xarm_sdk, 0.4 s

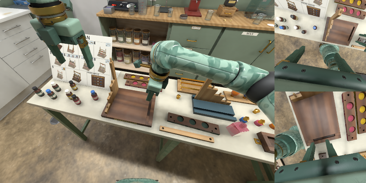R 477 -56 134, 4 14 -99, 97 -25 1, 36. L 478 204 309, 0 0 -100, -26 -97 0, 99. Base. Head 0 50. Camera 172 0 520, 64 0 -77, 0 -100 0
right.set_servo_cartesian([477.5, -56.4, 134.3, 179.6, -8.5, 75.3])
right.set_gripper_position(275)
left.set_servo_cartesian([477.7, 204.0, 309.3, 179.9, 0.2, -14.8])
left.set_gripper_position(765)
base.move(0.0, 0.0, 0.0)
head.move(0.0, 49.9)

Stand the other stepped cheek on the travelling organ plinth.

right.set_servo_cartesian([477.5, -56.5, 134.2, 179.6, -8.5, 75.3])
left.set_servo_cartesian([477.8, 203.8, 309.3, 179.9, 0.2, -14.8])
base.move(32.9, -100.5, 0.7)
